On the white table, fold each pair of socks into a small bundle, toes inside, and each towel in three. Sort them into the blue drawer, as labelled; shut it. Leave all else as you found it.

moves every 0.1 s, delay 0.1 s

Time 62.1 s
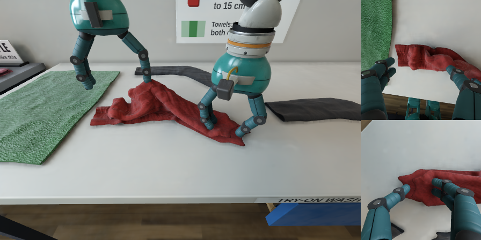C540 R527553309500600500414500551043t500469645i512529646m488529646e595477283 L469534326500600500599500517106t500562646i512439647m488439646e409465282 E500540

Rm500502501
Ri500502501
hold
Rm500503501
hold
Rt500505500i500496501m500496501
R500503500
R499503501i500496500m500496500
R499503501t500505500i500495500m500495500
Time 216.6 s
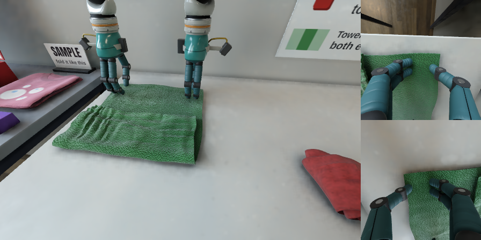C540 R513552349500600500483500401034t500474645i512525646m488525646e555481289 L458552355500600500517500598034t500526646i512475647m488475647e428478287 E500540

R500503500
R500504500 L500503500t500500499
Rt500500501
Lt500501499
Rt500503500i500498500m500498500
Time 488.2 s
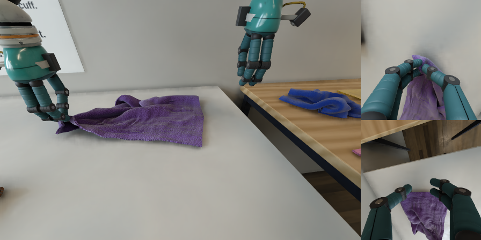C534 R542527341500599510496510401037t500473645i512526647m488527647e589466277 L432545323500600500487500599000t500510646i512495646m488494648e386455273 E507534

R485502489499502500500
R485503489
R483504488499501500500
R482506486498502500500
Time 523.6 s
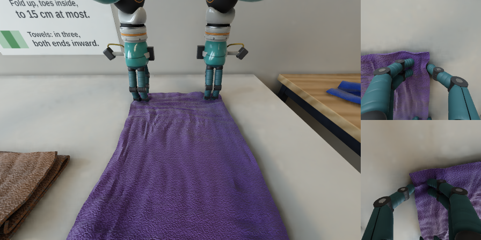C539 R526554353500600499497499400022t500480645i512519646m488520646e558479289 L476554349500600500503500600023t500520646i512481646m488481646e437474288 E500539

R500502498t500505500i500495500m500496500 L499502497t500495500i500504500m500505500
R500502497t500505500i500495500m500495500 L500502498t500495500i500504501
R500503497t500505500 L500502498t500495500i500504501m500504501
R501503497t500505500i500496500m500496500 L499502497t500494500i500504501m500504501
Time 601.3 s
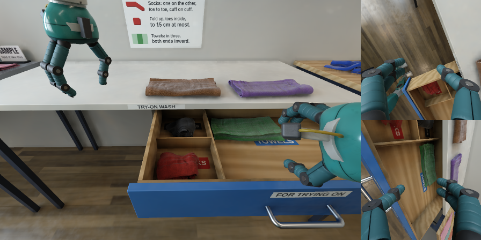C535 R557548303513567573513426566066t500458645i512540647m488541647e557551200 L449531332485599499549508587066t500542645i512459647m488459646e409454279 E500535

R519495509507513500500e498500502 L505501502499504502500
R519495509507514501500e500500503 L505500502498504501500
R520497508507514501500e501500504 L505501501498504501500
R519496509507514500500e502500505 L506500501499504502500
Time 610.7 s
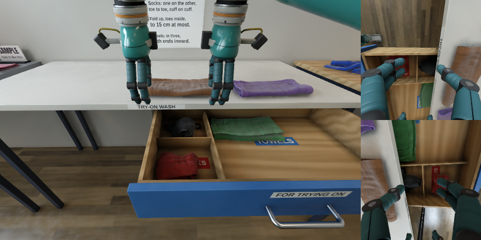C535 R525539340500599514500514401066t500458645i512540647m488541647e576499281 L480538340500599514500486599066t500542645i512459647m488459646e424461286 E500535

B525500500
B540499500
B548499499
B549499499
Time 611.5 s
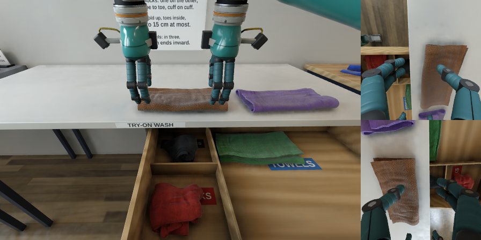C536 R525539340500599513500513401066t500458645i512540647m488541647e576499279 L480539339500599513500487599066t500542645i512459647m488459646e424461284 E500535

hold
hold
hold
hold
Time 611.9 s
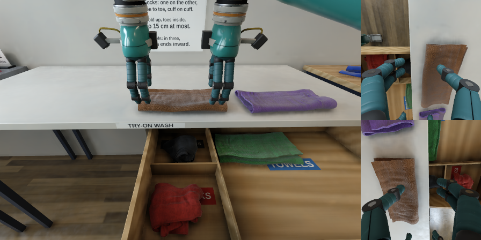C535 R525539340500599514500514401066t500458645i512540647m488541647e576499281 L480538340500599514500486599066t500542645i512459647m488459646e424461286 E500535

hold
hold
hold
hold
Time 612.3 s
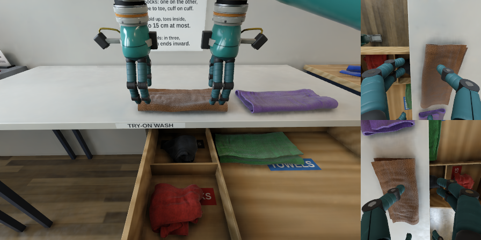C535 R525539340500599514500514401066t500458645i512540647m488541647e576499281 L480538340500599514500486599066t500542645i512459647m488459646e424461286 E500535

R501497505501500500500 L501497505501500500500
R502494510 L501494509
R502497513501500500500 L501497511501500500500
R501503514 L501504512
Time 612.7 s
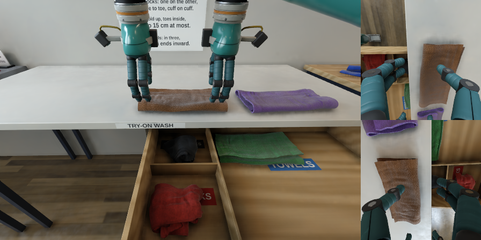C535 R526537343500599515500515401066t500458645i512540647m488541647e575497282 L481537342500599515500485599066t500542645i512459647m488459646e426461286 E500535

R501508515 L502508513
R502509514 L502508513
R502510513 L501510511
R502512511 L501512509
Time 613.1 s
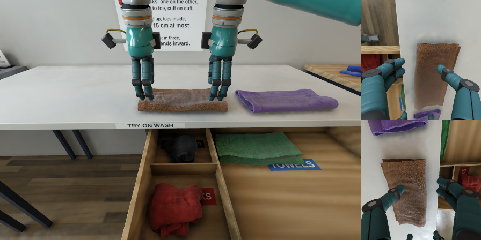C535 R527541349500599515500515401066t500458645i512540647m488541647e572496283 L481540348500599515500485599066t500542645i512459647m488459646e431465287 E500535

R501514508 L501514507
R501514506 L501514505
R501513504 L500513504
R500513503 L500513503
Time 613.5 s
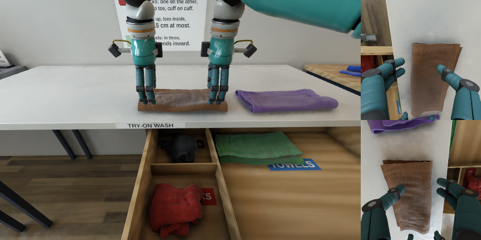C535 R527546352500599515500515401066t500458645i512540647m488541647e569496283 L482546350500599515500485599066t500542645i512459647m488459646e434469287 E500535

R500513502 L500513502
R500511501 L500511501
R500506501 L501506500
L500502500
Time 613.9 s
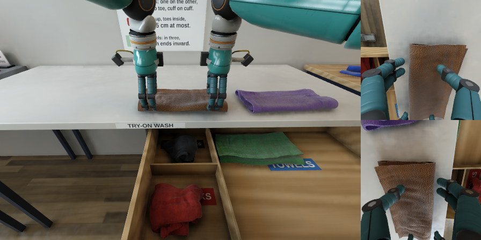C535 R527552353500599515500515401066t500458645i512540647m488541647e568498282 L482551351500599515500485599066t500542645i512459647m488459646e435472287 E500535

hold
hold
R500502499 L500502499
R500503499 L500503499499499500500
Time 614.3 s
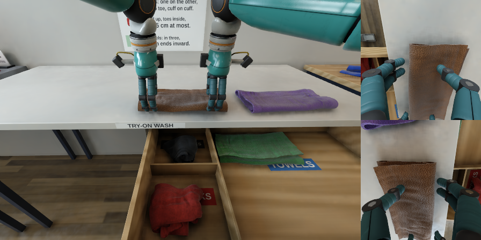C535 R527552353500599515500515401066t500458645i512540647m488541647e568498282 L482551351500599515500485599066t500542645i512459647m488459646e435472287 E500535

R500504499 L500504499
R500504499499499500500 L500503499
R500504498 L500504499
R500503499 L499504499499500499500
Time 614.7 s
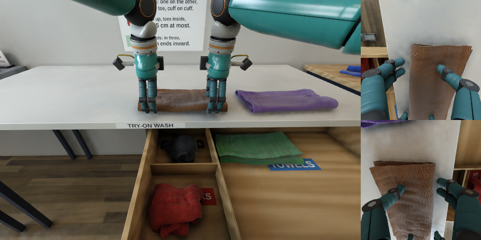C535 R527554352500599514501514401066t500458645i512540647m488541647e568499282 L482553351500599514499486599066t500542645i512459647m488459646e436473287 E500535

R500502499
L500500500500500500500
hold
hold
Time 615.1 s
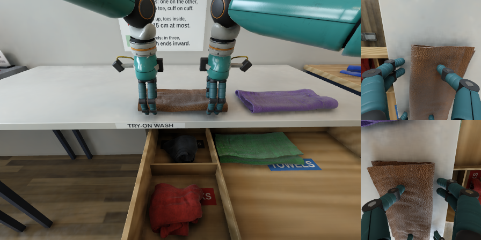C535 R527554352500599514501514401066t500458645i512540647m488541647e568499282 L482553350500599514499486599066t500542645i512459647m488459646e436473287 E500535

hold
R500501500 L500501500
R500502501 L500502500
R500503501 L500503500
R500503500 L500503501
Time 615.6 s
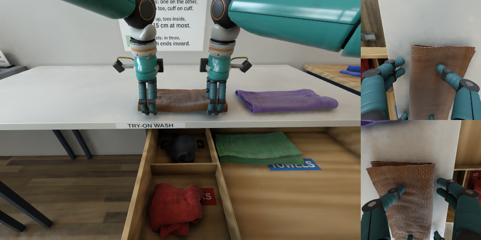C535 R527555352500599514501514401066t500458645i512540647m488541647e568499282 L482554350500599514499486599066t500542645i512459647m488459646e436474287 E500535

R500503500 L500503501
R500503500 L500503500
R499503501 L500503500
L500504500
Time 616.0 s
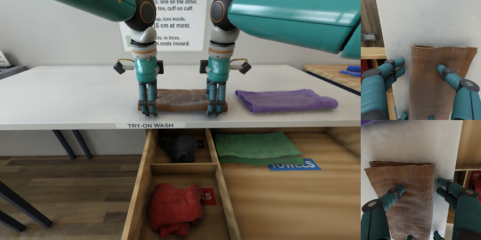C535 R527556352500599514501514401066t500458645i512541647m488541647e567499282 L482555351500599514499486599066t500542645i512459646m488459646e436475287 E500535

R500503500
hold
R500503501i500501500 Lm500500501
hold
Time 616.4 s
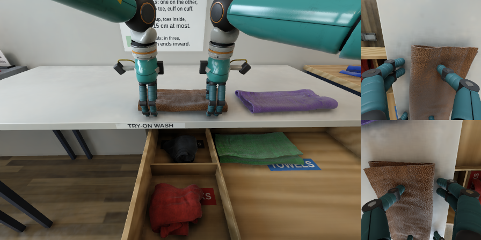C535 R527556352500599514501514401066t500458645i512540646m488541646e567499282 L482555351500599513499487599066t500542645i512460646m488459646e437475287 E500535

Li500498501m500499501
Rt500504500i500496500m500496500 L500503501t500496500i500504501m500504501
R500502502t500505500i500495500m500495500 L500503502t500495500i500505500m500505500
R500502504t500505500 L500502504t500495500i500505500m500505500
R500501505t500505500i500495500m500495500 L500502505t500495500i500505500m500505500
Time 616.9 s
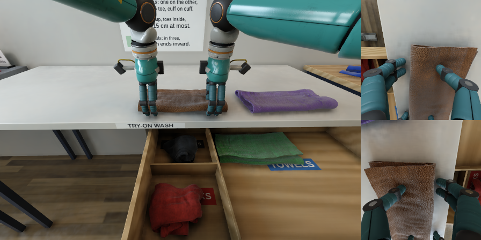C535 R527556353500599514501514401059t500461645i512537646m488538646e567499282 L482555351500599513499487599059t500539645i512463646m488463646e437475287 E500535

R500501505t500505500i500495500m500495500 L500501505t500495500i500505500m500505500
R500500504t500505500i500495500m500495500 L500500504t500495500i500505500m500505500
R500500504t500505500i500496500m500495500 L500500504t500495500i500505500m500505500
R500501504t500505500i500495500m500495500 L500500504t500495500i500505500m500505500
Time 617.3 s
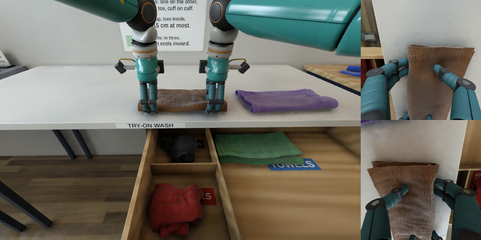C535 R527556355500599514501514401047t500468645i512532646m488532646e566498282 L482555353500599514499486599047t500532645i512469647m488468646e438475287 E500535

R500501504t500505500m500495500 L500501504t500495500i500505500m500505500
R500501504t500505500i500496500m500495500 L500502503t500495500i500505500m500505500
R500502503t500505500i500496500m500495500 L499502503t500495500i500505500m500505500
R500502503t500505500i500496500m500495500 L499502504t500495500i500505500m500505500
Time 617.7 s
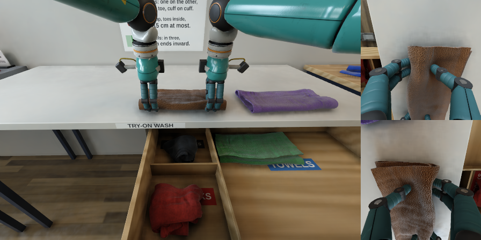C535 R527556356500599514501514401039t500472645i512529646m488528646e564497283 L482555354500599514499486599037t500527645i512474647m488473646e440476287 E500535

R500502504t500505500i500496500m500495500 L500502504t500495500i500505500m500505500
R500502504i500496500m500495500 L500502503t500496500i500505500m500505500
R500502503t500504500i500496500m500495500 L500502503t500496500i500505500m500505500
R500502503t500504500i500496500m500495500 L500502503t500496500i500505500m500505500
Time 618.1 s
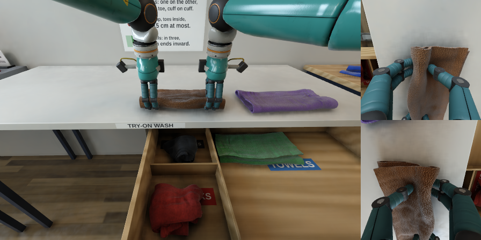C535 R527556358500599515501515401029t500477645i512525646m488523647e562496283 L482555356500599514499486599026t500521645i512479647m488479646e442477287 E500535

R500502504t500504500i500495500m500495500 L500502504t500496500i500505500m500505500
R500502504t500504500i500495500m500495500 L500503504t500496500i500505500m500505500
R500502504t500504501i500495500m500494500 L499502503t500496501i500505500m500505500
Rt500504501i500495500m500494500 L499502502t500497501i500505500m500505500
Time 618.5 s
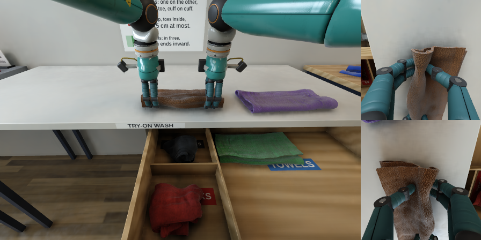C535 R527556359500599515501515401022t500481645i512521647m488520647e560494284 L482555357500599514499486599017t500517645i512484647m488482647e444478287 E500535

Rt500504500i500495500m500493499 Lt500496501i500506500m500506500
Rt500506500i500494500m500493499 L500503501t500495500i500506500m500506500
Rt500501499i500494499m500493499 Lt500499500i500507499m500507499
Ri500494499m500493499 Li500508499m500508499
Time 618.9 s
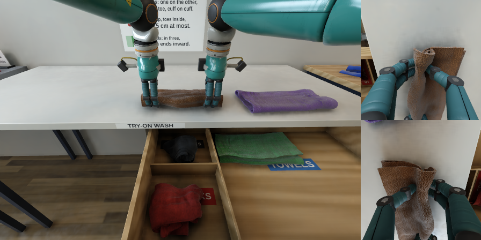C535 R527556359500599515501515401017t500482646i512517647m488516647e560494284 L482555358500599514499486599014t500516646i512486648m488484648e444478287 E500535

R500504500t500501499i500494499m500493499 Li500509499m500508499
Rt500501500i500495500 L499502500m500508499
Rt500501500i500495500m500494499 Li500509498m500503498
Ri500494500m500494500 Lt500492497i500508496m500507497
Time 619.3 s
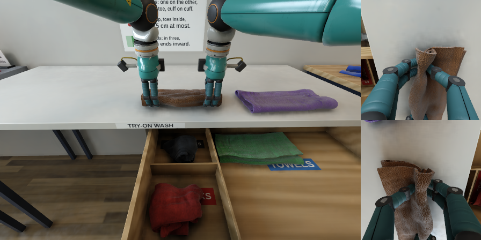C535 R527556359500599515501515401015t500481646i512514647m488512647e560494284 L482555357500599514499486599013t500519647i512490649m488488648e444478287 E500535

Ri500494499m500494499 Lt500482493i500514493m500514494
Ri500493499m500493499 Lt500474488i500520490m500521491
Ri500493499m500492499 Lt500473487i500521489m500521490
Rt500502499i500493499m500492499
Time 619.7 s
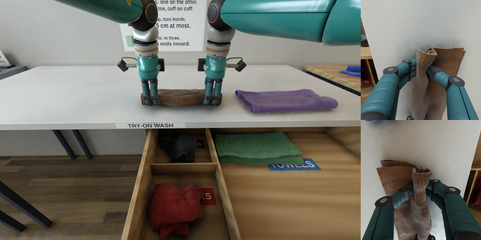C535 R527556359500599515501515401013t500480646i512510648m488509648e560494284 L482555357500599514499486599008t500516646i512491647m488491647e444478287 E500535

Ri500493499m500492499
Rt500502499i500492499m500497498
Rt500502499i500492499
Rt500505499i500495498m500494498
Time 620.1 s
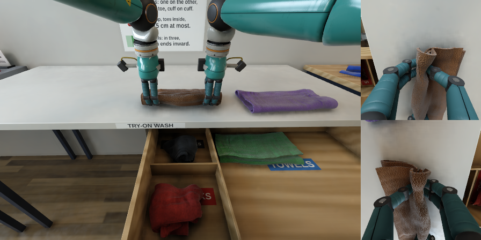C535 R527556359500599515501515401012t500478646i512507648m488507648e560494284 L482555357500599514499486599008t500516645i512491647m488491647e444478287 E500535

Rt500514495i500489494m500486494
Rt500523490i500483490m500480491
Rt500527488i500481489m500479489
hold
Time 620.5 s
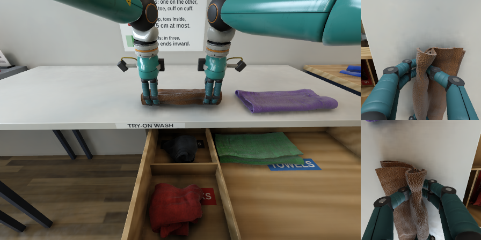C535 R527556359500599515501515401006t500480645i512504646m488503646e560494284 L482555357500599514499486599008t500516645i512491647m488491647e444478287 E500535

Rt500525489m500481490
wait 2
R501498499500501499500 L500497500501500500500
R502493499502501499500 L500493500502500500500
R502490499503500500500 L500489499504500500500
R501488498504500500500 L500487498505500500500
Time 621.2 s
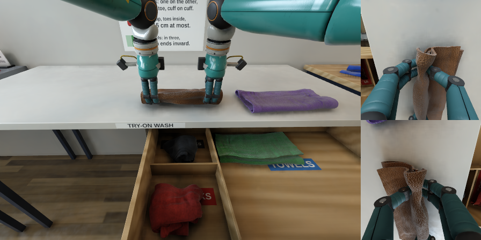C535 R527554359500599517501517401006t500480645i512503646m488503647e563495283 L482553357500599517499483599008t500516645i512491647m488491646e440475287 E500535

R500485497505501500500 L500485498505500500500
R500485496505501500500 L500485497505501500500
R501484496506500500500 L500485496505501500500
R501483496506500500500 L500483496506500500500
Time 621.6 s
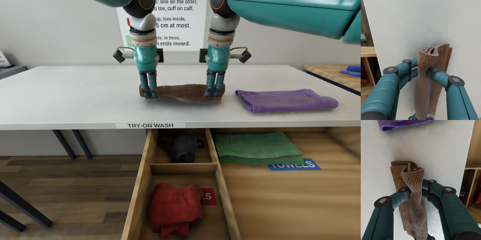C535 R527547358500597525500525403006t500480645i512503645m488503646e570497282 L482546356500597525500475597008t500516646i512492647m488491646e433468287 E500535

R500483494506500500500i500484492 L500483494506500500500
R500483492506500500500 L500482492506500500500
R500484490506501500500 L500483491506500500500
R501485490506501500500 L501484490506500500500
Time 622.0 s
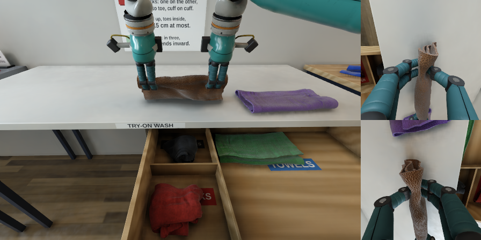C535 R527539355501594534500534406005t500480645i512502645m488502646e577498281 L482538354500594534499466594008t500516646i512492647m488492646e427461286 E500535

R500486490506500500500 L500486489506500500500
R500487489505500500500 L500487489505500500500
R500489489504500500500 L500488490504501500500
R501490490504500500500 L500490490504501500500
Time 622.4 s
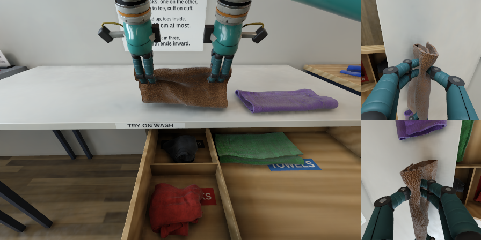C535 R527533351501591542500542409005t500479645i512502645m488502646e582499279 L482532349500591541499459591008t500517646i512492646m488492646e422456284 E500535

R500491491504500500500 L500492491504500500500
R500493493503500500500 L501493492503500500500
R500497495 L500496495502500500500
hold
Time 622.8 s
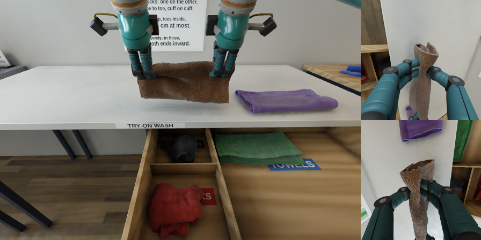C535 R527529347500589546500546411005t500479646i512502645m488502646e584499279 L482528346500589546500454589008t500517646i512493646m488492645e419453283 E500535

hold
R500500501
hold
hold
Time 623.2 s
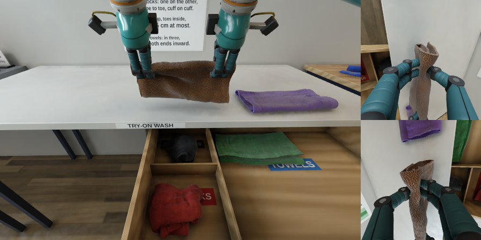C535 R527529347501589546500546411005t500479646i512502645m488502646e584499279 L482528345500589546500454589008t500517646i512493646m488492645e419453283 E500535

hold
hold
hold
hold
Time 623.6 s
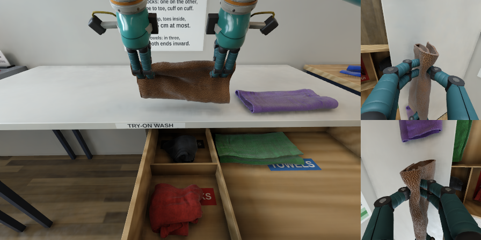C535 R527529347501589546500546411005t500479646i512502645m488502646e584499279 L482528345500589546500454589008t500517646i512493646m488492645e419453283 E500535

hold
hold
hold
hold
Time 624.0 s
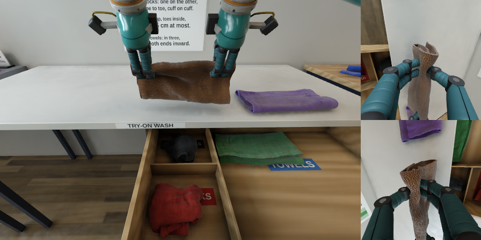C535 R527529347501589546500546411005t500479646i512502645m488502646e584499279 L482528345500589546500454589008t500517646i512493646m488492645e419453283 E500535

hold
B499498500
B497493500
B495488500
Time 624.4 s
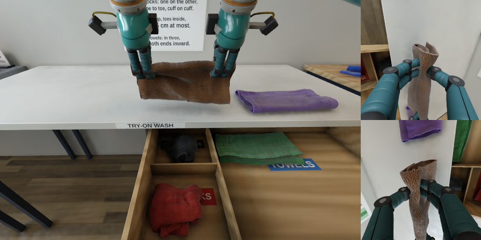C535 R527529347501589546500546411005t500479646i512502645m488502646e585499278 L482528345500589546500454589008t500517646i512493646m488492645e420453283 E500535

R502500499 B493484500
B491480500
B489476500
B487472500
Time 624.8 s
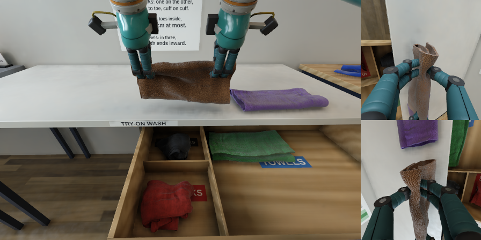C535 R527529347501589546500546411005t500479646i512502645m488502646e586499278 L482528345500589546500454589008t500517646i512493646m488492645e421453282 E500535

B486469500
B485466500
B484465500
B484464500
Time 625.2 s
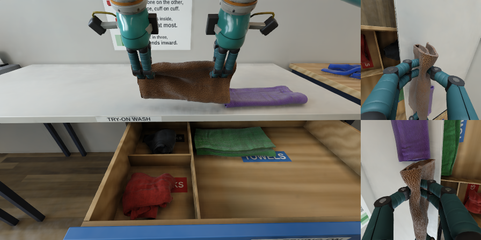C535 R527529347501589546500546411005t500479646i512502645m488502646e584499279 L482528345500589546500454589008t500517646i512493646m488492645e419453283 E500535

B484463500
B483462500
B483463500
B484464500
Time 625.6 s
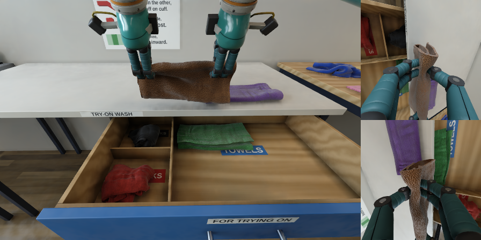C535 R527529347501589546500546411005t500479646i512502645m488502646e586499278 L482528345500589546500454589008t500517646i512493646m488492645e421453282 E500535

B485466500
B486468500
B487471499
B488474499
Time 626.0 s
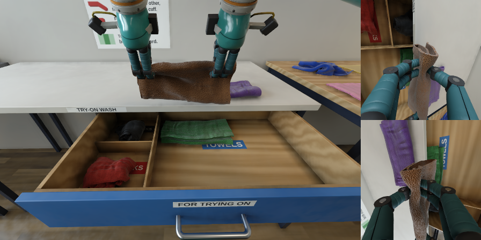C535 R527529347500589546500546411005t500479646i512502645m488502646e586499278 L482528345500589546500454589008t500517646i512493646m488492645e421453283 E500535

B490478500
B492482501
B494486500
B496491500
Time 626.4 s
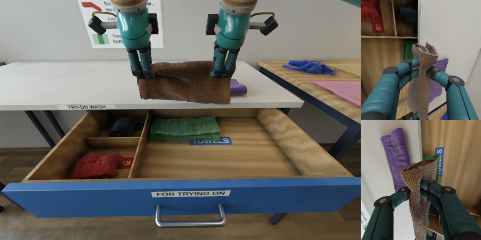C535 R527529347500589546500546411005t500479646i512502645m488502646e585499278 L482528345500589546500454589008t500517646i512493646m488492645e420453283 E500535

hold
hold
hold
hold
